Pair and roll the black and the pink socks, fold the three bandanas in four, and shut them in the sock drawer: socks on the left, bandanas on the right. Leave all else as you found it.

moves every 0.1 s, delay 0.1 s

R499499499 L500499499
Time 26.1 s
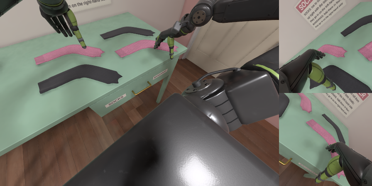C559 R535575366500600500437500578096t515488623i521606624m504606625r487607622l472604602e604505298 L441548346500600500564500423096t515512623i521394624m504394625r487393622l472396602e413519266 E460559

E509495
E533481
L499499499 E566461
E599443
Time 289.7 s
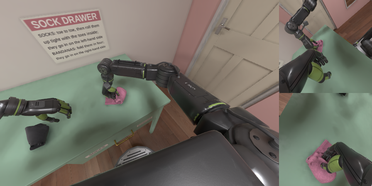C552 R463622344545589510413546481014t514530625i521559625m504560626r487560622l473562609e533564329 L410603297501600500413501451031t515476624i521430625m504430625r488430622l472427609e374572217 E482552

R500498499497500515500t500496499i500504500m500504500r500504500l500504500
R500498499497500512500
R500499499498500509500t501496500i500505500m500505500r500506500l500505500
R499499499498500507500t501497500i500504500
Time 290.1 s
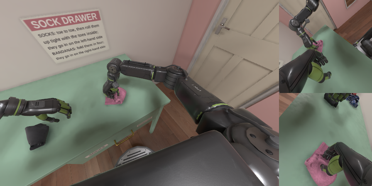C552 R462621344526596506406526480023t514526624i521563625m504564626r487564622l473566609e543569329 L410603297501600500413501451031t515476624i521430625m504430625r488430622l472427609e373572217 E482552

R499499499498500507500t501495500i500506500m500505500r500505500l500505500
R499498499498500507500m500504500l500504500
R499498499499501507500t500495500i500505500m500505500r500505500l500505500
R500496499499500506500
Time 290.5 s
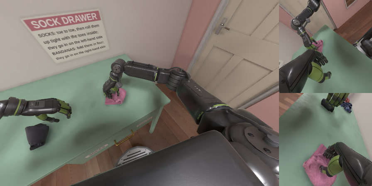C552 R461621344516599503403516480034t515521624i521569625m504569625r487569622l473572609e547572329 L410603297501600500413501451031t515476624i521430625m504430625r488430622l472427609e374572217 E482552

R500492499499500505500t500496500i500504500m500504500r500504500l500504500e505498501
R500487499
R500483499t501497500i500504500m500504500r500504500l500504500
R501481499t500501500
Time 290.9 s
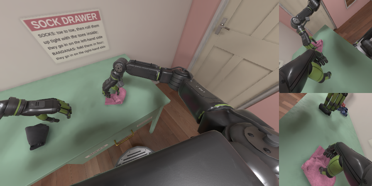C552 R460618344510599503403510480042t515516624i521574625m504573625r487574622l472576609e550572329 L410603297501600500413501451031t515476624i521430625m504430625r488430622l472427609e373572217 E482552

R501482499t500501500m500503500l500503500
R501486500
R501490499
hold
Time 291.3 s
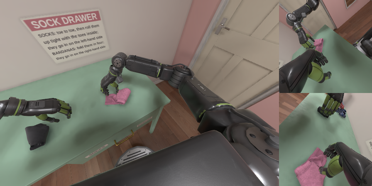C552 R460611344510599502403510480045t515517624i521576625m504577626r487577622l472579609e550569330 L410603297501600500413501451031t515476624i521430625m504430625r488430622l472427609e374572217 E482552

R501497500
hold
hold
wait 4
R505499499500502502500t500501500m500499499l500499500
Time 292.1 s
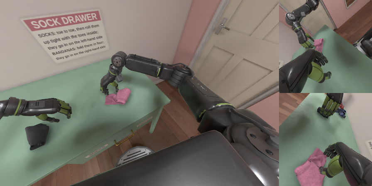C552 R460610344510599502403510480045t515517624i521576625m504577626r487577622l472579609e549568330 L410603297501600500413501451031t515476624i521430625m504430625r488430622l472427609e374572217 E482552

R510499499500505503500r500498500l500498500
R517499501500510505500t500506500i500497500m500498500
R522499501500513507500t500503500m500497500r500497500l500497500
R524500501500514508500t501509499i500496500m500498500
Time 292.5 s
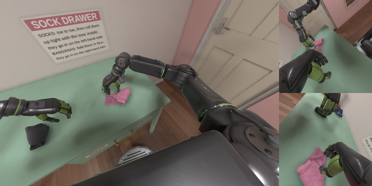C552 R463610344506600502401506488042t515519624i521576625m504576625r487575622l472578609e556570330 L410603297501600500413501451031t515476624i521430625m504430625r488430622l472427609e374572217 E482552

R523500500500514508500t500502500m500497500r500497500l500497500
R523499500500514508500t500507499i500496500m500499500
R523499500499513508500t499499501i500498500m500497500r500497500l500497500
R522501500500512508500t500504500i500497500m500499500e532504488
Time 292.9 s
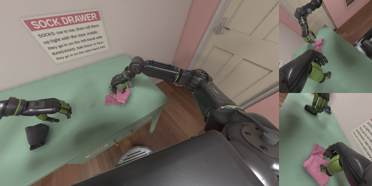C552 R472610344494600502401494509033t515525624i521571625m504572625r487572622l472575609e572573326 L410603297501600500413501451031t515476624i521430625m504430625r488430622l472427609e373572216 E482552

R519502499501511509500t500497501i499500500m500498500
R516505498501506512500
R512508498502502514500i500501500
R509512498503500513500t500499500
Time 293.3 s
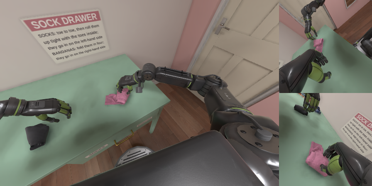C552 R480612344480598505405479523031t515525624i521570625m504571625r487570622l472573609e586576320 L410603297501600500413501451031t515476624i521430625m504430625r488430622l472427609e373572217 E482552

R507515498503500510500
R504520498502500506500
R502523499
R501519499
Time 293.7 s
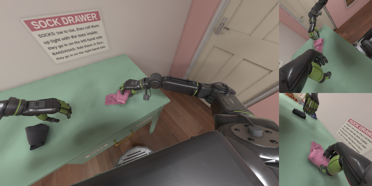C552 R482618344465593509409464522032t515524624i521570625m504570625r487570622l472572609e593581313 L410603297501600500413501451031t515476624i521430625m504430625r488430622l472427609e373572217 E482552

R500512499
R501506500
hold
hold
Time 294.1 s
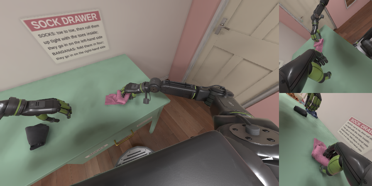C552 R482625344465593509409464522032t515524624i521570625m504570625r487570622l472572609e592584312 L410603297501600500413501451031t515476624i521430625m504430625r488430622l472427609e373572217 E482552

hold
Rt500503499i500499500r500495500l500495500
R500500499500500501500t500509499i500496500m500499500
R499500500500500502500t500504499i500499500
R500500500500500503500t501512497i500494498m500497499
R500500499501500503500t500500501i500496500m500496500
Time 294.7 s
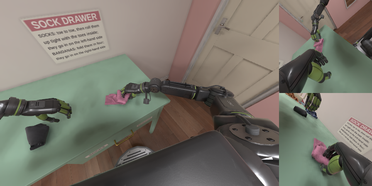C552 R482625344464593509410463522024t515529624i521568625m504569625r487566622l472568609e592584312 L410603297501600500413501451031t515476624i521430625m504430625r488430622l472427609e373572217 E482552

R500501499501500503500t500500502r500497500l500497500
R499500500500500503500t499498502m500497501
R500500500500501503500t500503500i500496500m500496500r500495500l500495500
R500501500501500503500i500496500m500496500r500497500
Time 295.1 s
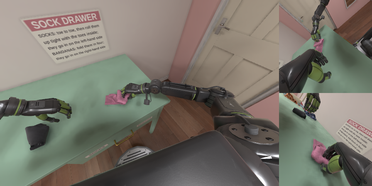C552 R481625344460591510412458522020t515530625i521564625m504566625r487564622l472566609e593585311 L410603297501600500413501451031t515476624i521430625m504430625r488430622l472427609e373572217 E482552

R500501500501500503500t500505500i500496500m500495500r500495500l500496500
R499501500i500495500m500495500
R499501500501500502500t500505500i500495500m500495500r500494500l500494500
R500501500501500503500t500506500i500494500m500495500r500494500l500494500
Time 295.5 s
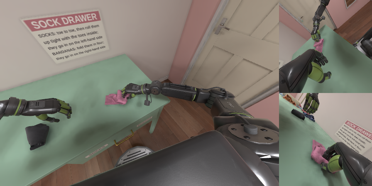C552 R480625345456589511414455522013t515533625i521561626m504562625r487559622l472561609e593585311 L410603297501600500413501451031t515476624i521430625m504430625r488430622l472427609e373572217 E482552

R500502499500500503500t500507500i500494500m500494500r500494500l501494500
R500502499500500502500t500506499i500493499m500494499r500493499l501494500
Rt500503499i500491499m500493499r501493499l500494500
R500502499500500500500t500503498i499496499m500493499r501494499l500495500
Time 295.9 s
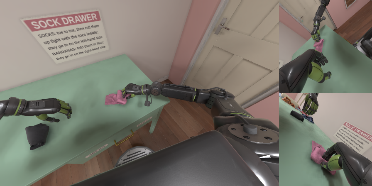C552 R480625345452587512416451521009t515534626i522558627m504558626r487553622l472554610e593586310 L410603297501600500413501451031t515476624i521430625m504430625r488430622l472427609e373572217 E482552

Ri499497498m500493499
R501503499500500500500m500495499
Rt501520494i499488496m501495497
Rt503532488i499480493m501492495
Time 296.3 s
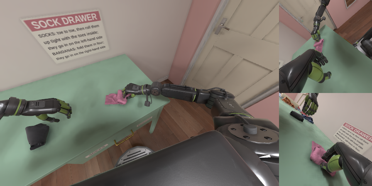C552 R480625345452587512416450521008t515532626i521555627m504554627r488549622l472549610e594586310 L410603297501600500413501451031t515476624i521430625m504430625r488430622l472427609e373572217 E482552

Rt504539482i498475490m501489494
hold
hold
Rm501490495
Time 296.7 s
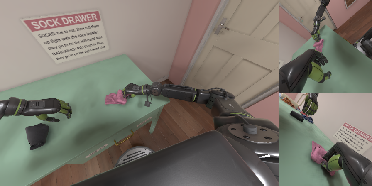C552 R480625345451586512416450521001t515538625i520554627m504553626r488549622l472549610e594586310 L410603297501600500413501451031t515476624i521430625m504430625r488430622l472427609e373572217 E482552

Ri498476489
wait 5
R502503499 B500501501
R506503499 B501503503
R511503499499501499500 B501505506
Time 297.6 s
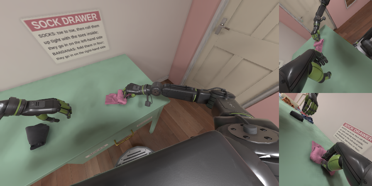C552 R480625345451586512416450521001t516538625i522554627m504553626r488549622l472549610e594586310 L410603297500600500413501451031t515476624i521430625m504430625r488430622l472427609e373572217 E482552

R515503500499502499500 B502507509
R519503501500503499500 B503510512
R523503501500503499500 B503512513
R526503500500503500500 B503513515
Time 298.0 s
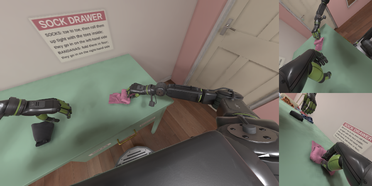C552 R486625346452587514417450524000t516538625i522554627m504553626r488549622l472549610e598583308 L410603297500600500413501451031t515476624i521430625m504430625r488430622l472427609e373572217 E482552

R528503500499503500500 B504514516
R529503500499503499500 B504514517
R529503500499503499500 B503514517
R529503500500503499500 B503514517
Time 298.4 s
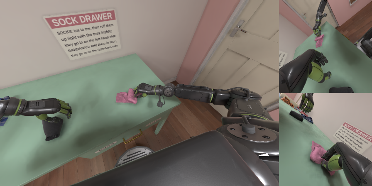C552 R500625347453587516418450528000t516538625i522554627m504553625r488548622l472549610e609577303 L410603297501600500413501451031t515476624i521430625m504430625r488430622l472427609e374572218 E482552

R528503499500503499500 B504514516
R525503499499502500500 B503512514
R521503499499502500500 B503511512
R518503498 B502509510
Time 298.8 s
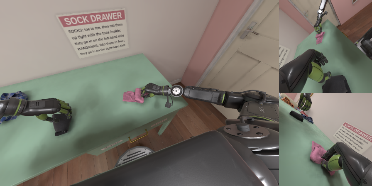C552 R511625347453587518420450532000t516538625i522554627m504553625r488548622l472549610e616574296 L410603297501600500413501451031t515476624i521430625m504430625r488430622l472427609e374572218 E482552

R513503498500501499500 B502506508
R508503499 B501504505
R504503499499500500500
hold
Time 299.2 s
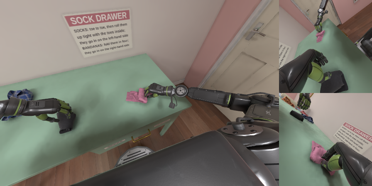C552 R516625347454587519420450533000t516538625i522554627m504553625r488548622l472549610e618572292 L410603297501600500413501451031t515476624i521430625m504430625r488430622l472427609e373572217 E482552

hold
hold
hold
R500499500500500500500
hold
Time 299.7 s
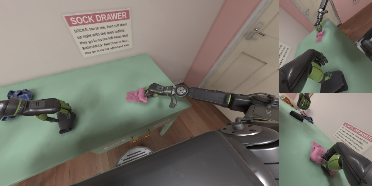C552 R516625347454587519420450533000t516538625i522554627m504553626r488548622l472549610e618573292 L410603297501600500413501451031t515476624i521430625m504430625r488430622l472427609e373572217 E482552

hold
hold
R500499500
hold
hold
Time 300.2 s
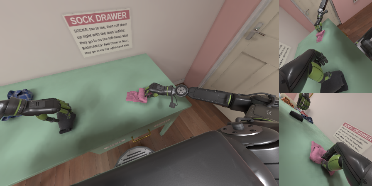C552 R516624347454587519420450534000t516538625i522554627m504553626r488548622l472549610e618572292 L410603297501600500413501451031t515476624i521430625m504430625r488430622l472427609e373572217 E482552

hold
hold
R500501499500500501500t502531486i497479491m500492496r500500499l500501500
R500502499501499502500t500517494i498490496m500498498r500505500l500504500
R499501499501499502500t499502499i499502499m500504500r500507500l500510500
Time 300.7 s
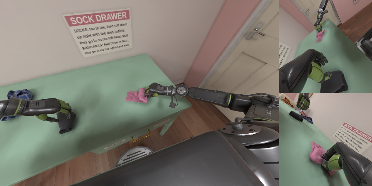C552 R516624347453586519420450534000t516538625i522554627m504553626r488548622l472549610e618573292 L410603297501600500413501451031t515476624i521430625m504430625r488430622l472427609e373572217 E482552

R499500499501499503500t498497500i499505499m500505500r500510500l499510500
R499499500502498504500t499492500i500508498m500509500l500509500
R500499500502498505500t499494500i500505498m500506500r500506500l500506500
R500498500502499505500t499490499i499509498m500510499r500508500l500507500
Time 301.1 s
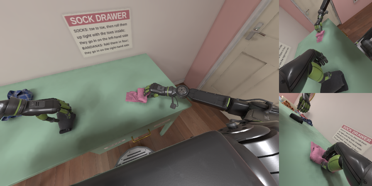C552 R516624347448583520422445530012t515534625i521561625m504560625r488558621l472561610e617578288 L410603297501600500413501451031t515476624i521430625m504430625r488430622l472427609e373572217 E482552

R500498500501499504500t500494500m500505500r500507500l500507500
R499498500t500495500i500505501m500505500r500507500l500507500
R498498500500499500500t501495500i500505501m500505500r500507500l501508500
R498497500500500497500m500504500
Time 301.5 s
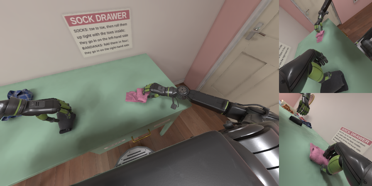C552 R515624347444581520425441528026t515526624i521568625m504567625r488567621l472569610e616583285 L410603297501600500413501451031t515476624i521430625m504430625r488430622l472427609e373572217 E482552

R498497500499500496500t500495500i500504500m500505500r500506500l500506500
R497498500498500495500t500496500i500504500m500504500r500504500
R497498500498500495500t500495500i500504500m500505500r500505500l500504500
R497498500498499494500
